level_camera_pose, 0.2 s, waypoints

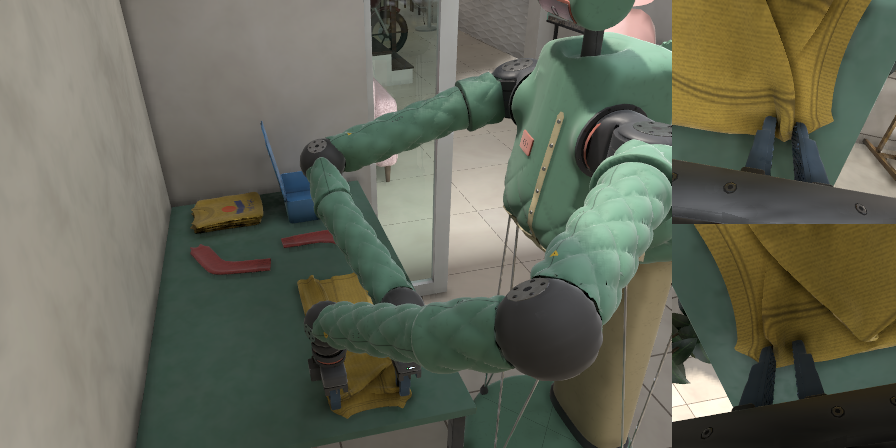R 81 907 852, 0 100 0, -18 -1 98, 19. L -66 907 824, 0 100 1, 19 1 -98, 18. Base. Camera 923, -3 50 86, 100 7 0
R520727463500600500482499598019 L484727456500600501519501402018 B500500500

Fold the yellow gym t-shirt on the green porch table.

R520727464500600500482500598014 L484728457500600500519500402015
